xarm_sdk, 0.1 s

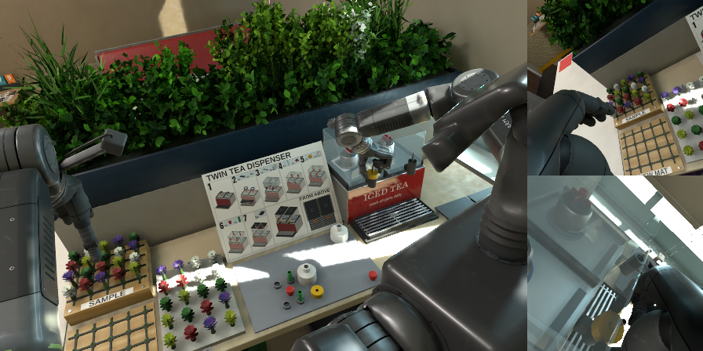R 503 -298 1014, 0 -3 -100, -10 -99 3, 24, tips 17 20 124, 15 73 125, 6 45 70, -10 42 62, -22 41 56. L 378 463 1313, 0 0 -100, -100 0 0, 96, tips 15 12 123, 21 -106 124, 4 -106 125, -13 -107 122, -28 -104 102. Base. Camera -143 393 1670, 74 -36 -56, -51 -85 -13
right.set_servo_cartesian([503.5, -298.3, 1013.9, 178.4, -0.2, -5.9])
right.set_gripper_position(209)
right.move_thumb(17.4, 20.2, 123.9)
right.move_index(15.1, 72.7, 125.2)
right.move_middle(6.3, 44.9, 69.6)
right.move_ring(-9.7, 42.0, 61.8)
right.move_little(-21.6, 40.6, 55.7)
left.set_servo_cartesian([378.1, 463.4, 1312.8, 179.9, -0.1, -90.0])
left.set_gripper_position(850)
left.move_thumb(15.0, 12.0, 123.1)
left.move_index(21.1, -105.6, 124.2)
left.move_middle(4.0, -106.2, 125.3)
left.move_ring(-12.6, -106.9, 121.5)
left.move_little(-28.1, -104.4, 102.2)
base.move(0.0, 0.0, 0.0)

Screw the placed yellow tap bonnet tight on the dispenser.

right.set_servo_cartesian([503.1, -298.4, 1013.3, 178.4, -0.2, -6.0])
right.set_gripper_position(155)
right.move_thumb(-1.6, 26.2, 123.9)
right.move_index(33.1, 66.7, 125.2)
right.move_middle(6.3, 44.9, 68.8)
right.move_ring(-9.8, 42.0, 61.1)
right.move_little(-21.3, 40.7, 55.8)
left.set_servo_cartesian([378.0, 463.6, 1312.7, 180.0, -0.1, -90.0])
base.move(-0.1, -0.1, 0.0)
